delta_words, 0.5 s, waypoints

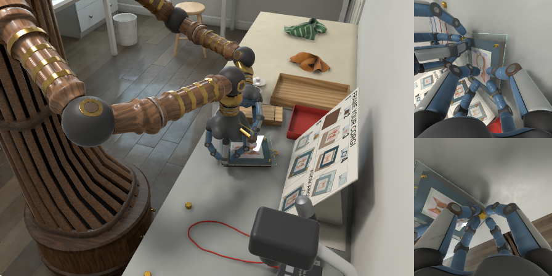R 77 778 861, 0 100 0, -99 0 14, 25, tips 0 -22 179, 23 0 179, 0 22 179, -22 -1 179. L 152 770 970, 2 66 -75, -71 53 45, 29, tips 0 25 178, 23 0 179, 0 -24 178, -25 0 179. Base. Camera 822, 1 63 77, 100 -2 0

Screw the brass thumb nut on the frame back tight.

R right 1 ccw 3 close 25t500506500i490500500m500490500r507501499 L left 2 down 11 near 1 tipaway 0 open 14t500514506i500500500m500500500r481505507 B500500500
